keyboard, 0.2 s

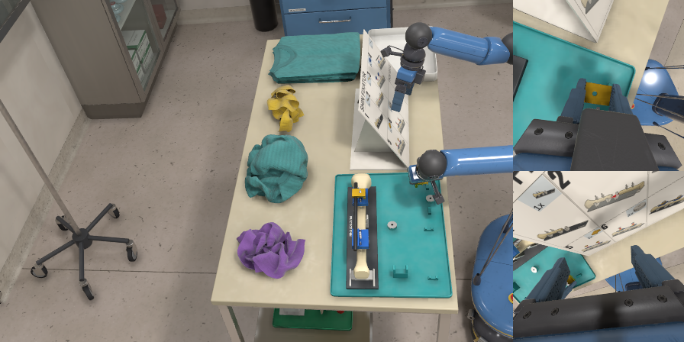R 244 1286 1483, -22 97 -6, 47 16 87, 94. L 268 1445 1284, -2 84 54, 100 0 5, 38. Base. Camera 1504, -12 71 69, 99 17 0

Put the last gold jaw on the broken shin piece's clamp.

L> a11 r6 s11 q8 x10
